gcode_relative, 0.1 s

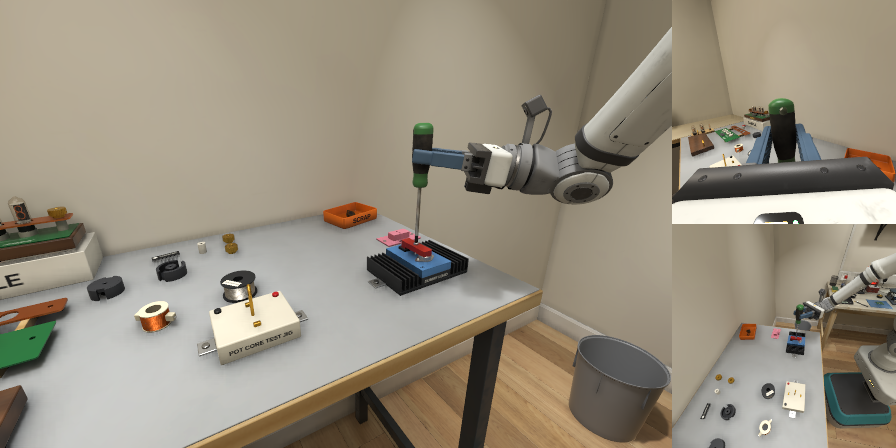R 592 -81 1030, 81 58 12, 58 -81 -1, 33. Base. Camera 270 344 1107, 74 -57 -35, -62 -78 -3

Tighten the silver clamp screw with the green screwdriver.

G91 G1 X0.0 Y0.0 Z0.0 A0.0 B0.0 C0.0 S0.3
